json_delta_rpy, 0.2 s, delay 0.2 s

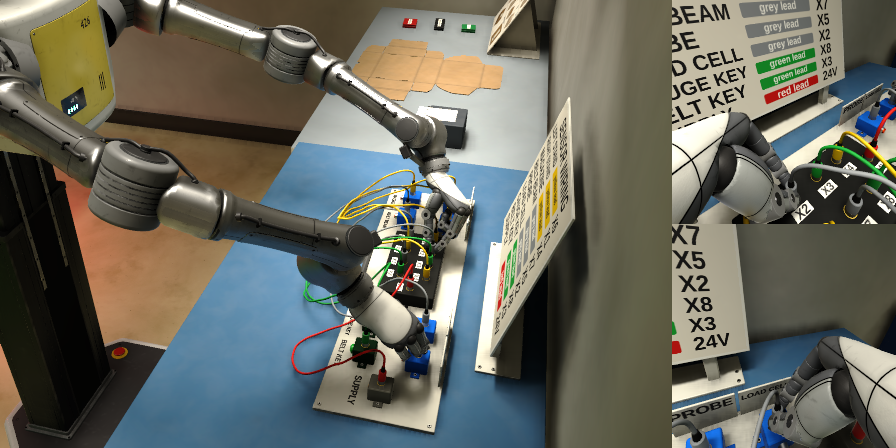R 834 -223 65, 33 36 -87, 76 -65 2, 0, tips 17 39 135, 17 61 136, 7 49 68, -11 47 60. L 825 82 63, -21 -45 -87, -94 34 6, 0, tips 16 -38 134, 17 -60 136, 7 -48 68, -11 -46 60. Base. Camera 908 -1108 926, -20 80 -57, 97 24 1

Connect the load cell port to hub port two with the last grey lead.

{"right": {"position": {"x": 0.7, "y": 0.6, "z": 2.7}}, "left": {"position": {"x": -0.1, "y": -0.2, "z": 2.3}}}
